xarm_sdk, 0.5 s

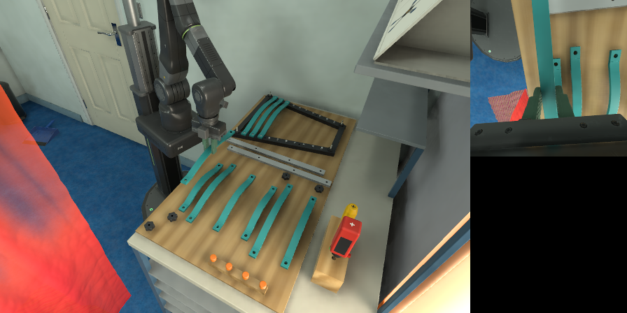R 416 -87 114, 0 -1 -100, 95 30 0, 21. Base. Camera 1010 -538 745, -53 52 -67, 69 72 1
arm.set_servo_cartesian([415.8, -87.5, 113.7, -179.8, 0.3, 107.5])
arm.set_gripper_position(164)
base.move(0.0, 0.0, 0.0)

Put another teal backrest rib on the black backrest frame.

arm.set_servo_cartesian([413.2, 42.6, 113.6, -180.0, -0.2, 107.5])
arm.set_gripper_position(2)
base.move(0.0, -0.1, 0.0)
